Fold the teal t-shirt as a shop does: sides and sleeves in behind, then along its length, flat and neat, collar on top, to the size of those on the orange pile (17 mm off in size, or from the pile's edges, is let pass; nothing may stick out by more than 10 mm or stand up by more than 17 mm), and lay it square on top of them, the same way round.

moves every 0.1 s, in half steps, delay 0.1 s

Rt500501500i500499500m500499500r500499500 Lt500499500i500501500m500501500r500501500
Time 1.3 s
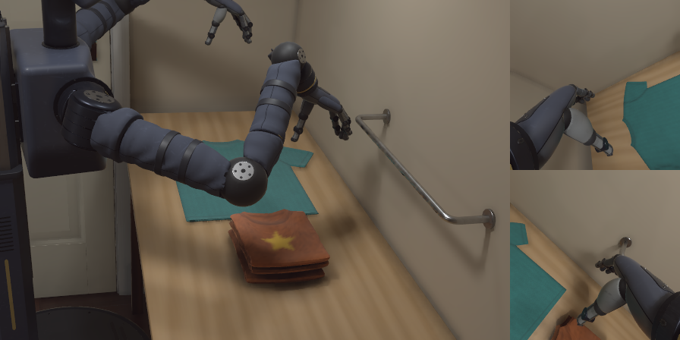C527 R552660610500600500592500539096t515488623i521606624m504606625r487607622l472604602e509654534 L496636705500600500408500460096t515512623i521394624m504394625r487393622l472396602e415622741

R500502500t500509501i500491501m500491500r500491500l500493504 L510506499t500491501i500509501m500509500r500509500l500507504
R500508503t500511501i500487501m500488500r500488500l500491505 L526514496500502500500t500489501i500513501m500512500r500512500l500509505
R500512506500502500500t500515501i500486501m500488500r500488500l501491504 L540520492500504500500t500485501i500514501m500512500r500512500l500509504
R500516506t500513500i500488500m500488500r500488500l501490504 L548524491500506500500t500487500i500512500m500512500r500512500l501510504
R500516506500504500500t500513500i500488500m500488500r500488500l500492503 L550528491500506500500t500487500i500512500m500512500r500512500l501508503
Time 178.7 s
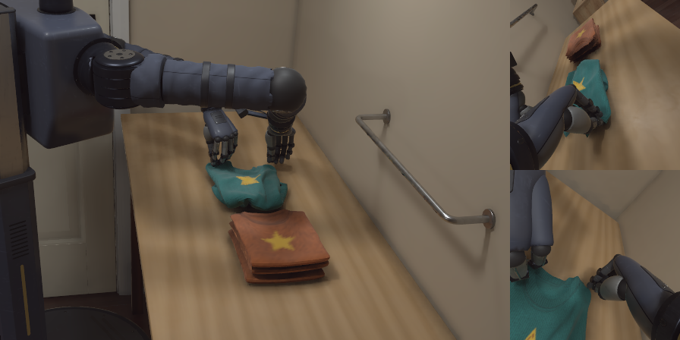C527 R531706669500600500509500600000t513552621i522548625m503548624r488547622l472549610e527621574 L491706660501600500448500585000t515463625i522450626m505449626r487453621l472451610e413656721

R497460508 L491460505
R498460507t503505498i499495498m501498499r500504500l500502500e499476498 L491462505
R498460507l500504500 L491462505
R497464505t503505498 L491464505
R497468505t502504497i499494498m501498499 L493468504
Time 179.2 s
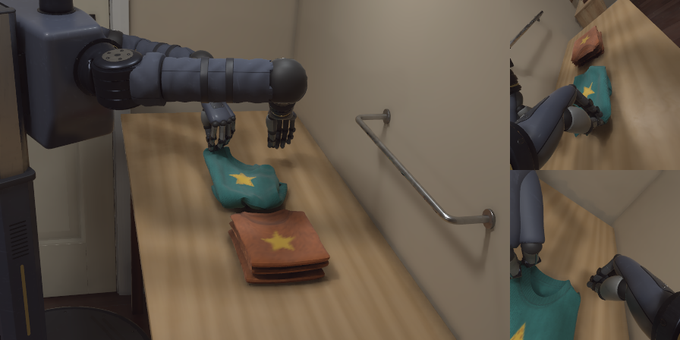C527 R530696670500600500509500600000t514551622i522550625m503549625r488549622l472550609e527616573 L489697661501600500448500585000t515463625i522450626m505449626r487453621l472451610e411651725

R498472504t501503497i499495498m500499499 L495474504
R498476504t500501498i499496499m500499500 L495478504
R498486504t500499499i500497499m499501501 L497486503
Rt499496500i500499500m500502501
Rt499495500i500501500
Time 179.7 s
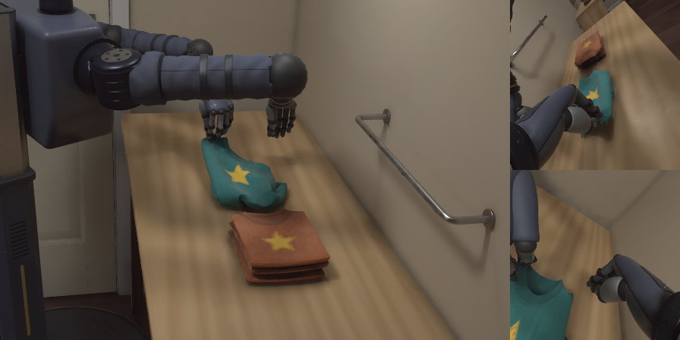C527 R530689672500600500509500600000t514549621i523551626m503548624r488551622l472553610e527613572 L488689662501600500448500585000t515463625i522450626m505449626r487453621l472451610e411648726

Rt499497500i500501500m500503501
Rt498497500m499503502
Ri501502501
Rt498497500
R499502498t498496500i502504501m499504502r500501500l500501500 L499502498
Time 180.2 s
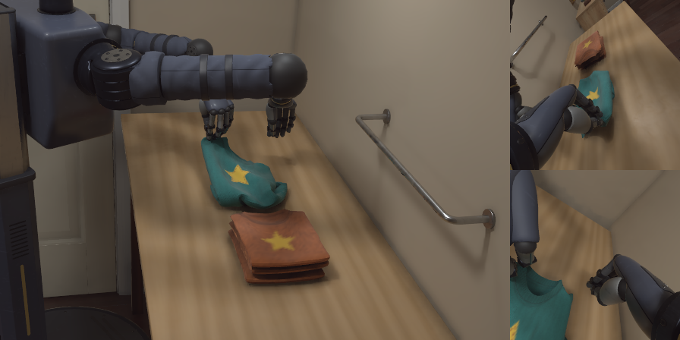C527 R530689672500600500509500600000t514547620i523549625m503548624r488551622l472553610e527613573 L488689662501600500448500585000t515463625i522450626m505449626r487453621l472451610e411648726

R499508498t497489502i502508502m498510503r499507500l499507500 L499506498
R496516498t497478502i502518503m499522504r499515501l499512500 L497512500
R493520498t498475501i502522503m499517501r500517501l501514500 L497514500e496502501
R492524497t500482501i500520501m500515500r501510499l501514500 L494518500e496502501
R492528497t501491501i499514500m501507499r501508499 L494520500
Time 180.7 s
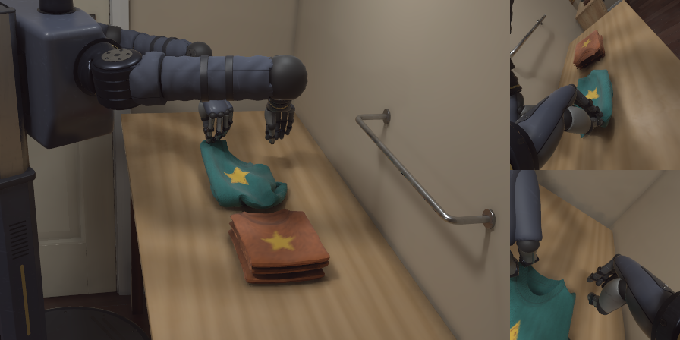C527 R529692671500600500509500600026t511525622i525564629m502567627r487566623l472566610e527614573 L487691662501600500448500585000t515463625i522450626m505449626r487453621l472451610e410649726

R492530497t502498501i499509499m500504499l500506500 L494522500
R492528497i498502498m502501499 L496520498
R492530497t502501501i498498498 L496522498
R492530497i498497498e501508507 L494522500
R493528495t501501501 L494520500
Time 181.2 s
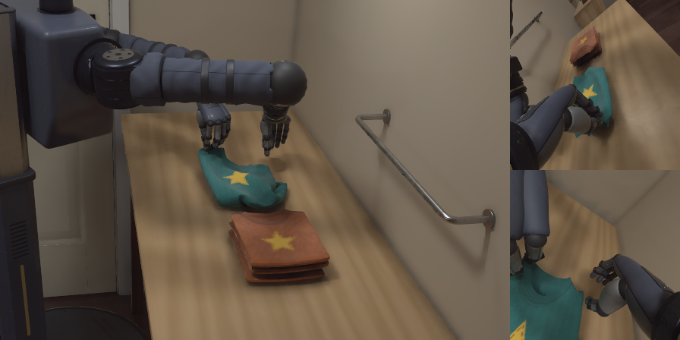C527 R526700670500600500509500600037t513520623i523573627m503572626r488572622l472573610e527618574 L486697662501600500448500585000t515463625i522450626m505449626r487453621l472451610e409652726

R492526497 L494518500
R492526497t501501500 L496518498
R493520498t501501500i499499499m500500499 L497516500
R496516498 L497512500
hold
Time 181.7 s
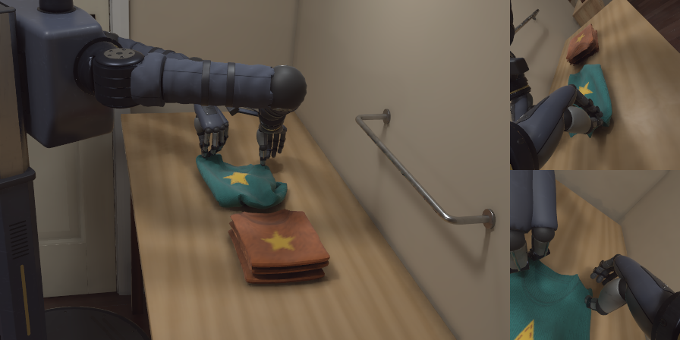C527 R525707670500600500509500600035t514522624i522571625m504572625r488572622l472573610e527621575 L485702661501600500448500585000t515463625i522450626m505449626r487453621l472451610e408654725

hold
hold
R500500500
R500504500
R500508500
R500510500
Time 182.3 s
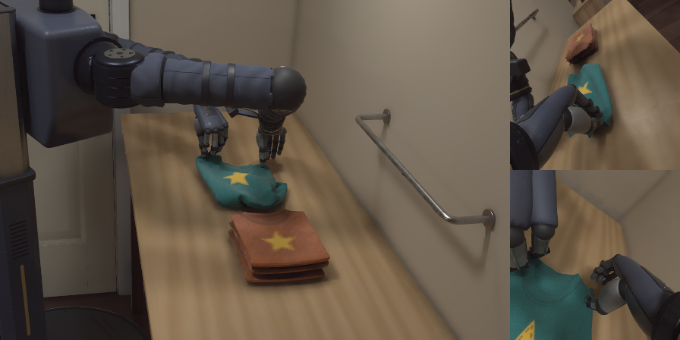C527 R525708670500600500509500600035t514522624i521571625m504572625r488572622l472573610e527621575 L485702661501600500448500585000t515463625i522450626m505449626r487453621l472451610e407654725

R500510500
R500508500
R500508500
R499508498
R499508498
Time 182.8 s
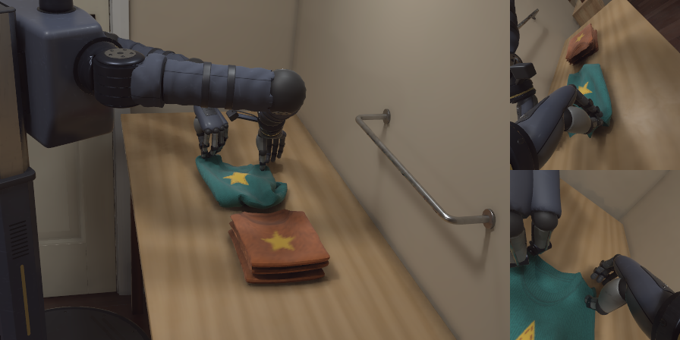C527 R525711670500600500509500600035t514522624i521571625m504572625r488572622l472573610e527623576 L485702661501600500448500585000t515463625i522450626m505449626r487453621l472451610e407654725

R500508500
R500510500
R500510500
R500508500
R500510500
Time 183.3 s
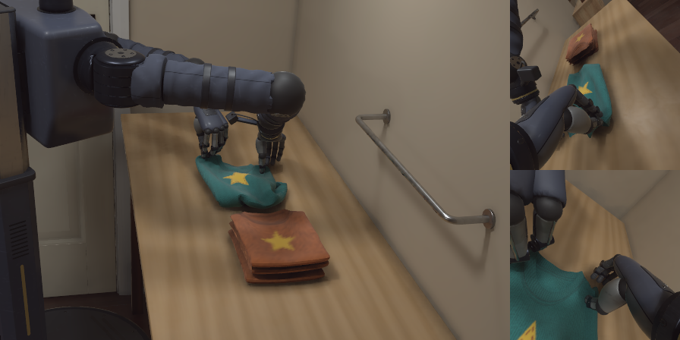C527 R525713670500600500509500600035t514522624i521571625m504572625r488572622l472573610e527624576 L485702661501600500448500585000t515463625i522450626m505449626r487453621l472451610e407654725

R500512500t501501501
R500500500
hold
Rt502501500
Rt502501500
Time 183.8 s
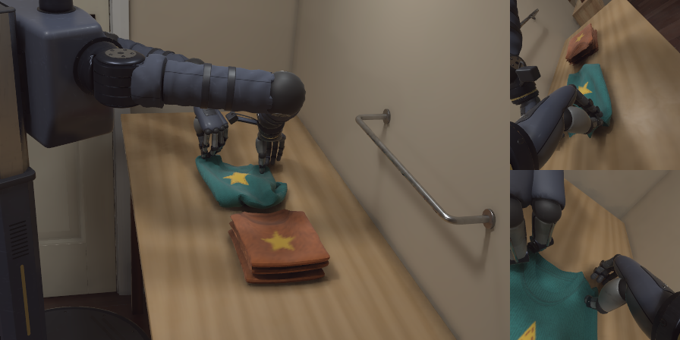C527 R525712670500600500509500600035t514522625i521571625m504572625r488572622l472573610e527624576 L485702661501600500448500585000t515463625i522450626m505449626r487453621l472451610e407654725

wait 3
R500504500
R499506498
R499508498
Rt502502500
hold
hold
Rt502501500
hold
hold
Rt501506500i500496500m500495500r500495500l500496500
R500508497t501505500
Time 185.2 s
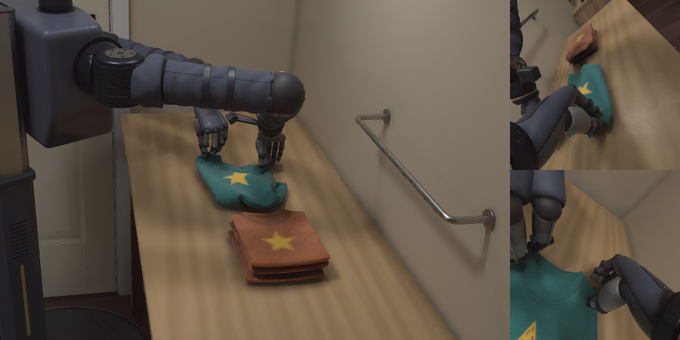C527 R525713670500600500509500600034t515522624i521571625m504572625r488572622l472573610e527624576 L485702661501600500448500585000t515463625i522450626m505449626r487453621l472451610e407654725

R500508494r500495500l500496500
R499508493t501506500i500496500m500495500r500494500l500495500
R499508493i500496500m500495500r500495500l500495500
R500508494t500505500m500495500r500494500l500494500
R500508494t501505500i500496500m500495500r500494500l500494499
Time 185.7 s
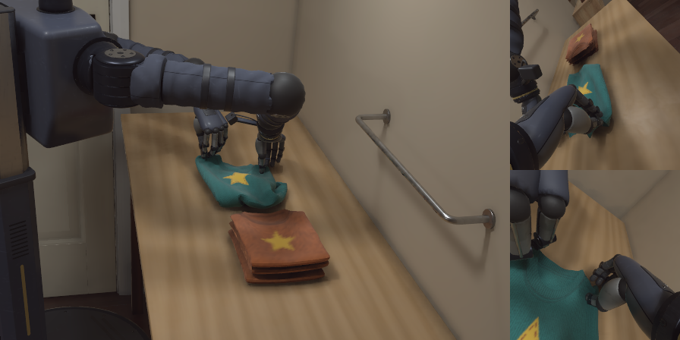C527 R524713668500600500509500600022t514527625i521565625m504564625r488563622l472567610e527624575 L485702661501600500448500585000t515463625i522450626m505449626r487453621l472451610e407654725

R499508493t500505500i500496500m500495500r500494500l500494499
R499508493t500505500i500496500m500495500r500494500l500494500
R500508494t500505500i500496500m500495500r500494500l500495500
R500508494t501505500i500496500m500495500r500494500l500495500
R499508493t501506500i500496500m500495500r500494500l501494500
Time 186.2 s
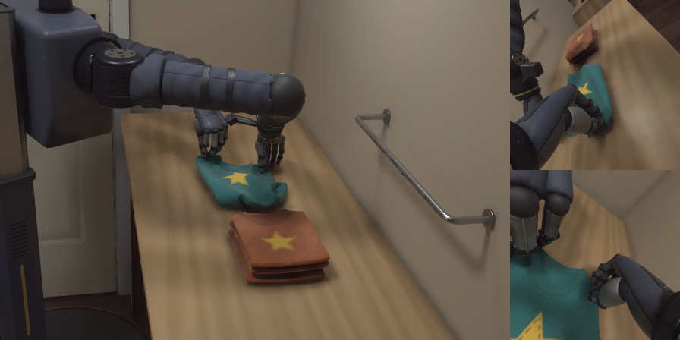C527 R524713667500600500509500600010t514533625i521559625m504557625r488555622l472558609e527624574 L485702661501600500448500585000t515463625i522450626m505449626r487453621l472451610e407654725

R500508494t501506500i500496500m500494500r500494499
Rt501506500i500495500m500494500l500495500
Rt501502499i500495500m500494499l500496500
Ri500494500m501494499
Ri500494499
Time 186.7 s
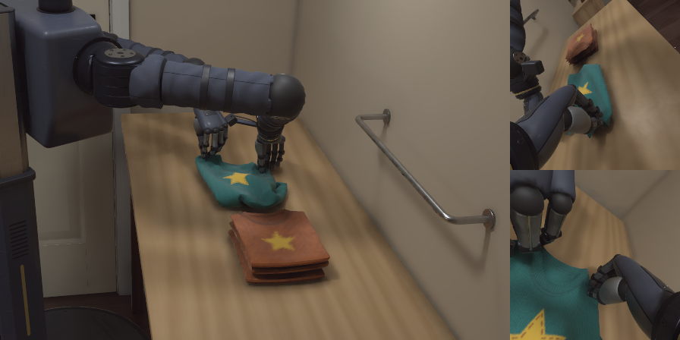C527 R524712666500600500509500600001t514537625i521554626m503551626r488547621l472550609e527624573 L485702661501600500448500585000t515463625i522450626m505449626r487453621l472451610e407654725

Ri500494498
Rt502519494i499492496m500495497
Rt504535484i498484492m501491494
Rt507547473i497478488m501487492
hold
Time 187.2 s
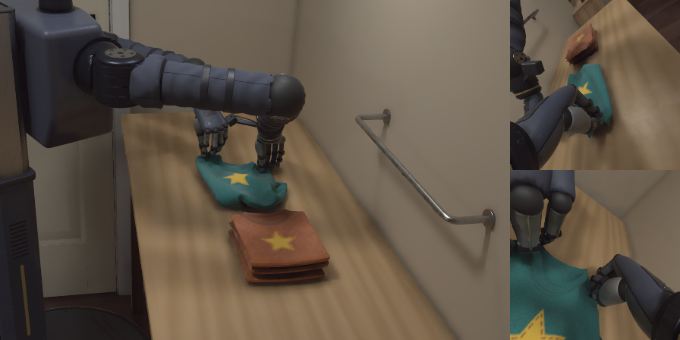C527 R524712666500600500508500600000t515537625i521550625m504549626r488547621l472549609e527625573 L485702661501600500448500585000t515463625i522450626m505449626r487453621l472451610e407654725

Rt507544473m500485491
Ri497476487
hold
R502504499 L501498502
R500494500 L501492502
R500482503 L501486502
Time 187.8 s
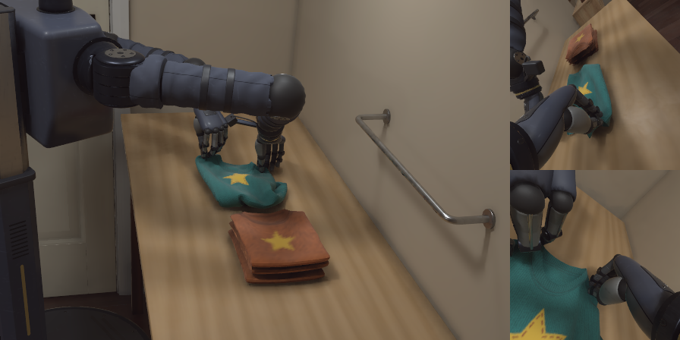C527 R524713666500600500508500600000t515540624i522551626m504550626r488547621l472549609e527625573 L485702661501600500448500585000t515463625i522450626m505449626r487453621l472451610e407654725

R500470506 L501480502
R499462508 L501478502
R498460510 L501476502
R499458508 L501474502
R499458508 L501474502
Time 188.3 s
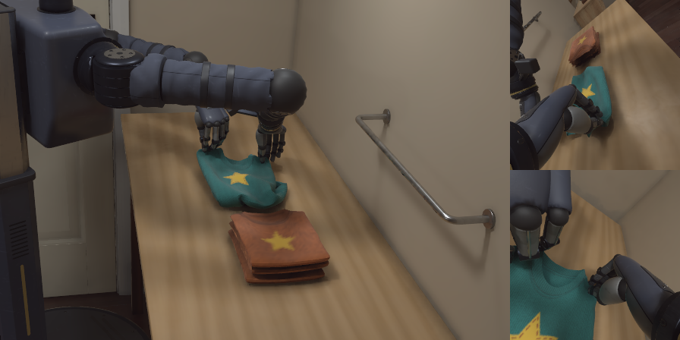C527 R524705668500600500509500600000t515540624i522551626m504550626r488547621l472549609e527621572 L485697662501600500448500585000t515463625i522450626m505449626r487453621l472451610e408652726

R499456508e498472501 L501474502
R498458510 L501474502
R498460510 L500476503
R498462507 L501478502
R500466506 L501480502
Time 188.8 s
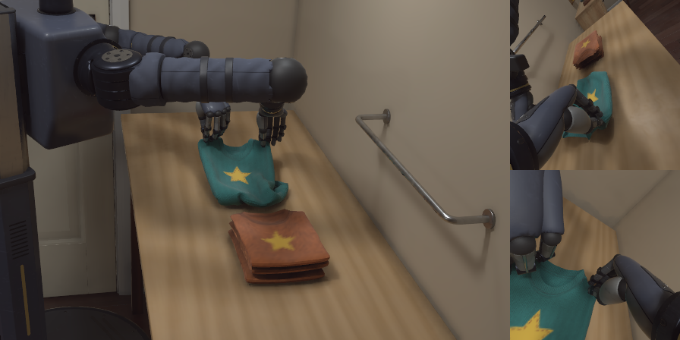C527 R524694670500600500509500600000t515540624i522551626m504550626r488547621l472549609e527615572 L486690662501600500448500585000t515463625i522450626m505449626r487453621l472451610e409649727

R500470506 L501482502
R500478506 L501486502
hold
hold
hold
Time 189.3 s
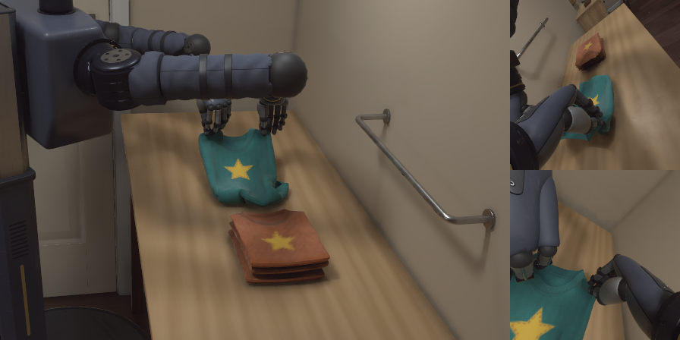C527 R524687671500600500509500600000t515540624i522551626m504550626r488547621l472549609e526612572 L486686663501600500448500585000t515463625i522450626m505449626r487453621l472451610e410647728

hold
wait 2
R498484501 L498488501
R498468504 L498474501501500502500
R498458507503498500500 L500464503e505474503
R497456505 L498460504501502502500e508468503
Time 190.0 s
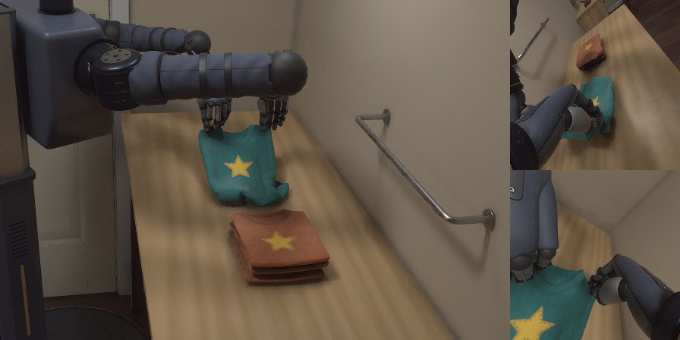C527 R524683672500600500508500600000t515540624i522551626m504550626r488547621l472549609e526611572 L486683663500600501448499585000t515463625i522450626m505449626r487453621l472451610e410646728

R498456504501500502500 L498456507
R500454506501500502500 L498454507503500500500
R499448508503500500500 L498448507
R497446508503500500500 L498446507504500502500
R497444508503500500500e496478498 L498444510
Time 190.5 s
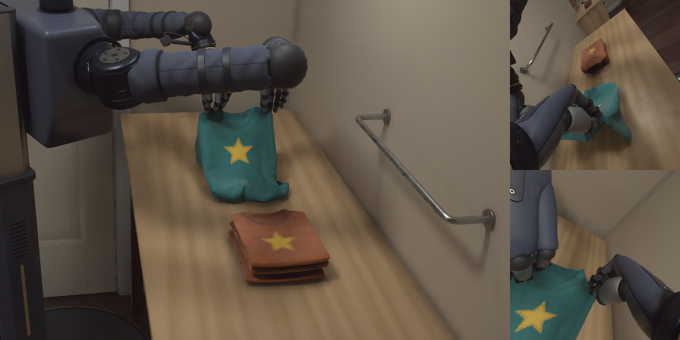C527 R523670674499600503508498600000t515540624i522551626m504550626r488547621l472549609e526607570 L485670665500600503448498585000t515463625i522450626m505449626r487453621l472451610e411638729

R498442510504500502500e494472502 L496442511504500502500
R497440515e495476504 L496440514
R496438517503500500500e495480507 L495438515504500502500
R494438518504500502500e495480510 L496438520
R494436521504500502500 L496436520504500502500
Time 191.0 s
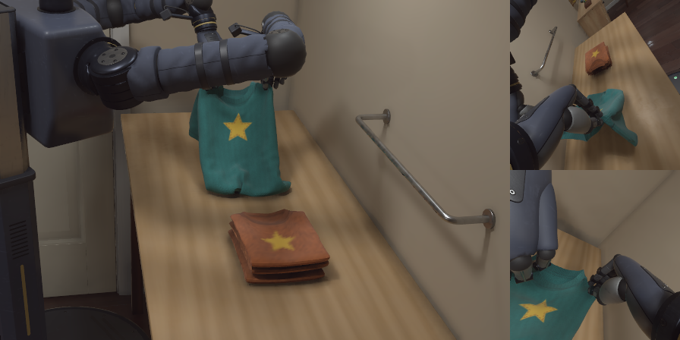C527 R522654677499600506508495600000t515540624i522551626m504550626r488547621l472549609e524601571 L484654669498600506448494585000t515463625i522450626m505449626r487453621l472451610e413629730

R494436524506500500500 L494436524504500502500
R494436526 L494436526506500500500
R492436531504500502500 L492438531506500500500
R493440532504500502500 L492440531504500502500
R494464521 L496462520
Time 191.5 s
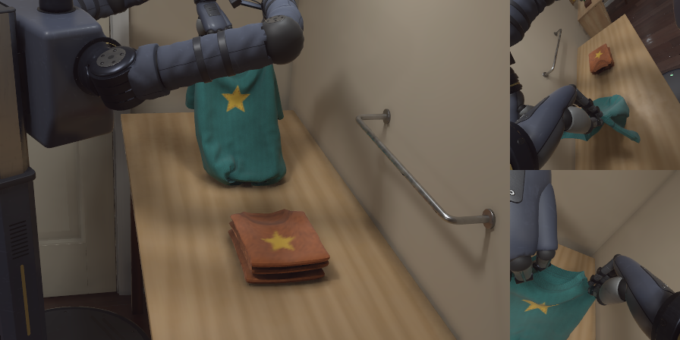C527 R521637685497599510508490599000t515540624i522551626m504550626r488547621l472549609e523596575 L483637676498599510448490585000t515463625i522450626m505449626r487453621l472451610e412619730

R498488507503500500500
hold
hold
R499500498
L498500501
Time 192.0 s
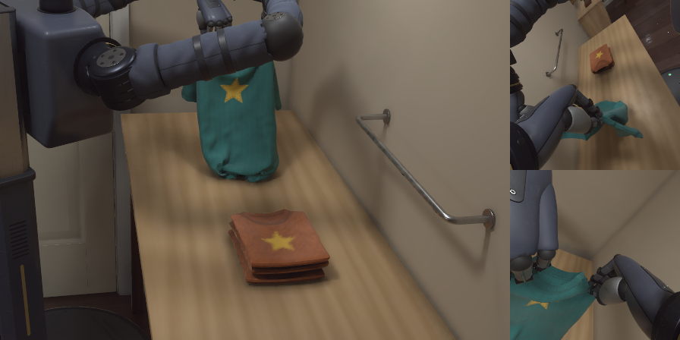C527 R520634686497599511508489599000t515541624i522551626m504550626r488547621l472549609e523594577 L483634677497599511448489585000t515463625i522450626m505449626r487453621l472451610e412616730

L497500503
hold
hold
L500500500
hold
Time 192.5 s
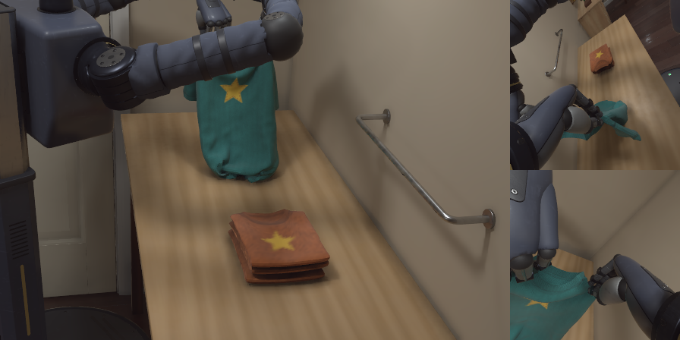C527 R520634686497599511508489599000t515541624i522551626m504550626r488547621l472549609e523594577 L482634678497599511448489585000t515463625i522450626m505449626r487453621l472451610e412616731

hold
hold
hold
hold
hold
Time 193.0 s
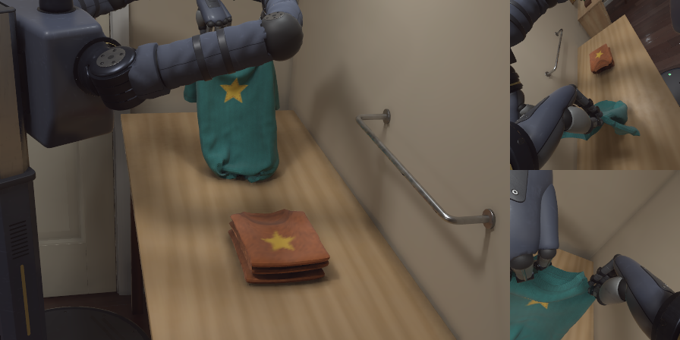C527 R520634686497599511508489599000t515541624i522551626m504550626r488547621l472549609e523594577 L482634678497599511448489585000t515463625i522450626m505449626r487453621l472451610e412616731

hold
hold
hold
hold
hold
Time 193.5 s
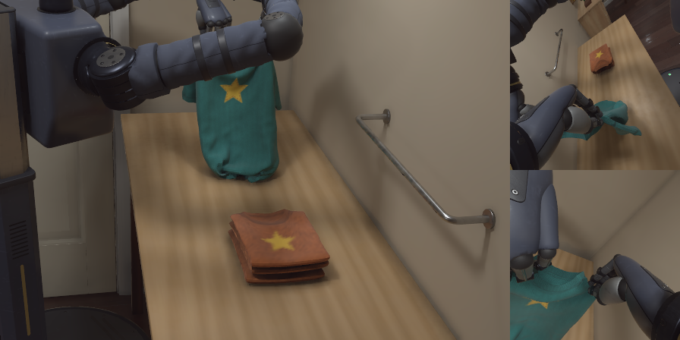C527 R520634686497599511508489599000t515541624i522551626m504550626r488547621l472549609e523594577 L482634678497599511448489585000t515463625i522450626m505449626r487453621l472451610e412616731

hold
hold
hold
hold
hold
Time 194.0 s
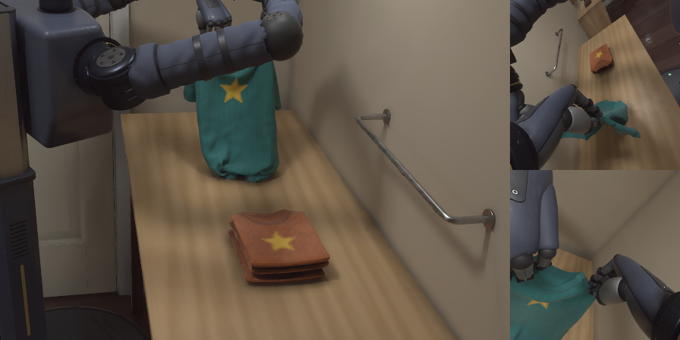C527 R520634686497599511508489599000t515541624i522551626m504550626r488547621l472549609e523594577 L482634678497599511448489585000t515463625i522450626m505449626r487453621l472451610e412616731

hold
hold
hold
hold
hold
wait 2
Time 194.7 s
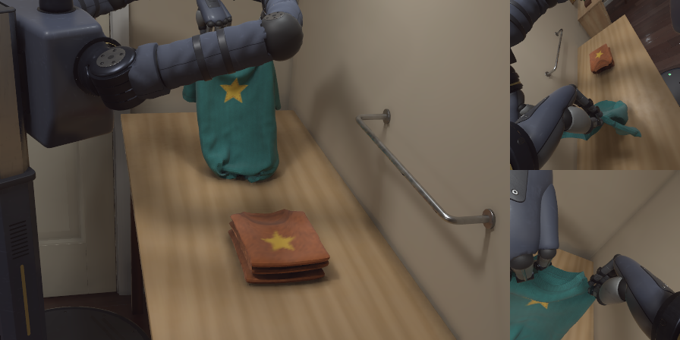C527 R520634686497599511508489599000t515541624i522551626m504550626r488547621l472549609e523594577 L482634678497599511448489585000t515463625i522450626m505449626r487453621l472451610e412616731

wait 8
R496472517e493480516 L496474517503500500500
R492446533503502500500 L493448532506500500500
R490436543506502500500 L488436542507500502500
R488440544506500500500 L487440543507502502500
R489444546506500500500 L489442546507502502500e490458498
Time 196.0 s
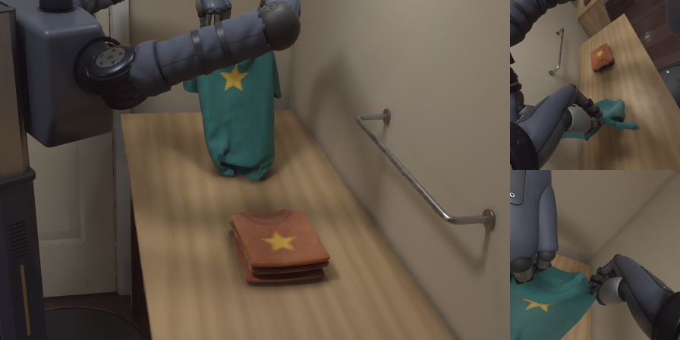C527 R519625692497599513509487599000t515541624i522551626m504550626r488547621l472549609e521590583 L481626683496599514448486584000t515463625i522450626m505449626r487453621l472451610e411611731

R489448546508500501500 L489448546507500502500
R489450549508500501500 L489450549507500502500
R488452550507500502500e479480547 L488454550507500502500
R486458551507500502500 L486458551507500502500
R487462553507500502500 L486462551507500502500
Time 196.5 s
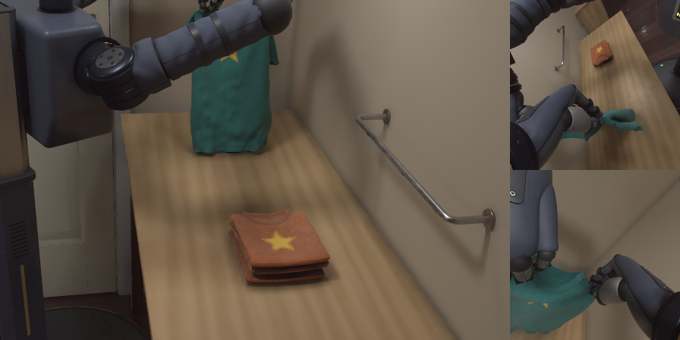C527 R516611705495598519509482598000t515541624i522551626m504550626r488547621l472549609e517586595 L478612697495598520449481584000t515463625i522450626m505449626r487453621l472451610e409602730

R487468553507500502500 L487466553507500502500e483470499
R487472553507500499500 L489472554507500502500e476462500
R486476554507500499500 L487478553507500502500e479470500
R486480554507500502500 L486482551508500501500e486480499
R486486551507500502500 L486484551e483480499
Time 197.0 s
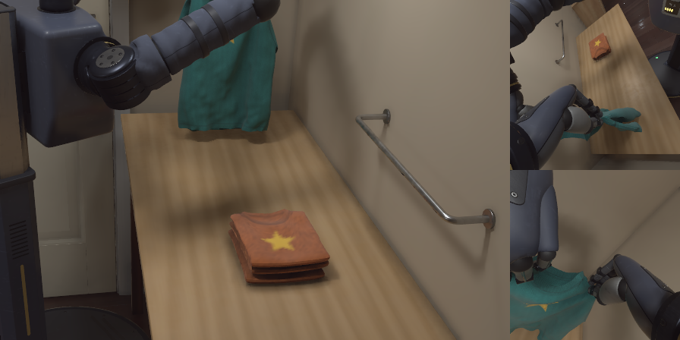C527 R512603720494597524509476597000t515541624i522551626m504550626r488547621l472549609e511584608 L475603711494597525449475582000t515463625i522450626m505449626r487453621l472451610e404594730

R489488549507502502500 L489486552506500500500e483476499
R489490546506502500500 L489490549507500502500e487482498
R489490546506500500500 L490492543507500502500e493488498
R490494543506500500500 L490492540506500500500e490486498
R490494540506500500500 L491492539506500500500e489482496
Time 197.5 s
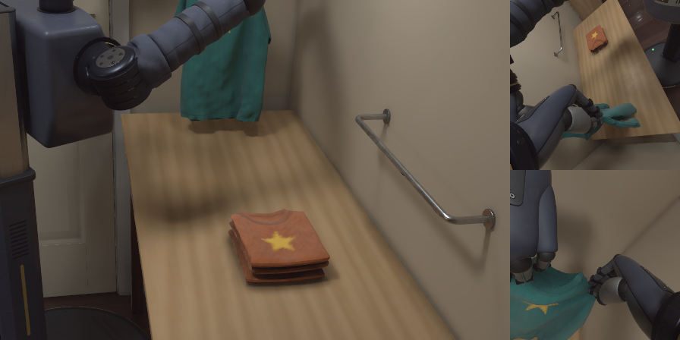C527 R509600734493595529509471595000t515541624i522551626m504550626r488547621l472549609e503585621 L471600725493595531450470581000t515463625i522450626m505449626r487453621l472451610e401589729

R492494536506500500500 L492494536e492486497
R494494529 L492494531504500502500
R496498517503500500500 L494498518
hold
R502498499
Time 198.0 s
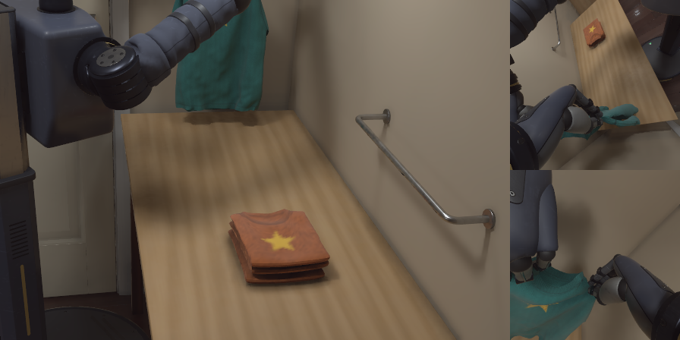C527 R507599742492594532509468594000t515541624i522551626m504550626r488547621l472549609e497587630 L469599734492594534450467580000t515462625i522450626m505449626r487453621l472451610e399586729

hold
hold
hold
hold
hold
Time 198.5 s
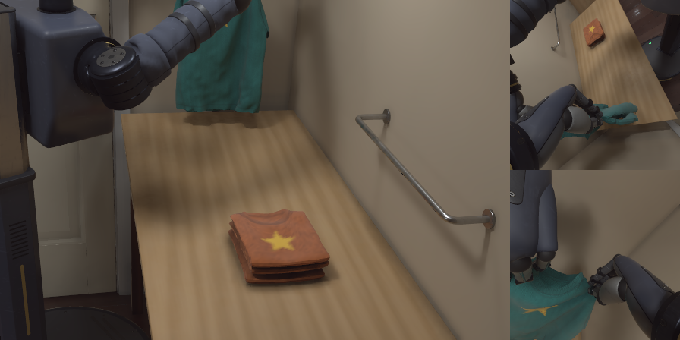C527 R507599742492594533509468594000t515541624i522551626m504550626r488547621l472549609e497587630 L469599734492594534450467580000t515462625i522450626m505449626r487453621l472451610e399586729

L502498496
hold
hold
hold
hold
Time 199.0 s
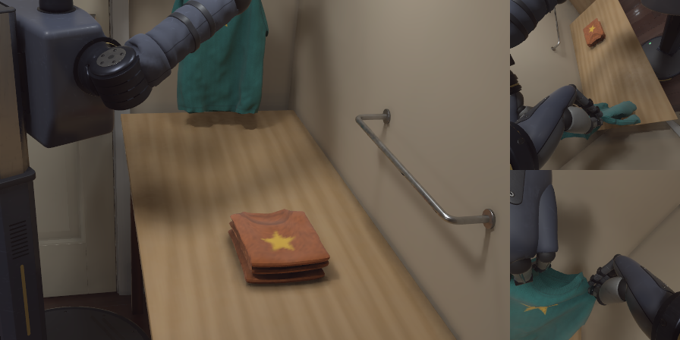C527 R507599742492594533509468594000t515541624i522551626m504550626r488547621l472549609e497587630 L469599733492594534450467580000t515462625i522450626m505449626r487453621l472451610e399586729

hold
hold
hold
hold
hold
